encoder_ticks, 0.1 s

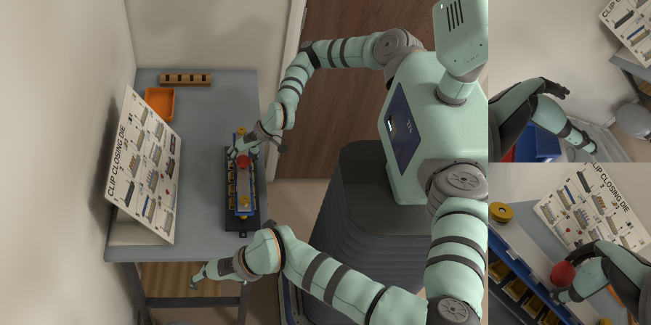R joints 39 47 -58 118 49 -93 96, 426 -141 147, 0 -1 -100, 100 8 0, 49, tips 13 8 105, 20 70 105, 5 71 106. L joints 86 86 -90 112 83 -58 73, 498 321 323, 0 0 -100, -100 0 0, 81, tips 13 10 103, 18 -89 104, 3 -90 105. Torso joints 367. Base. Camera 504 681 1195, -6 -61 -79, -100 3 5
2490,2583,1386,3394,2610,993,3144,49,13,8,105,20,70,105,5,71,106,3032,3029,1019,3327,2993,1388,2877,81,13,10,103,18,-89,104,3,-90,105,367,0,0,2048

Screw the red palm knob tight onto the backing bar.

2535,2683,1344,3366,2674,1330,2718,49,12,8,105,20,70,105,6,70,106,3031,3029,1019,3326,2993,1388,2876,81,13,10,103,18,-89,104,3,-90,105,367,0,0,2048
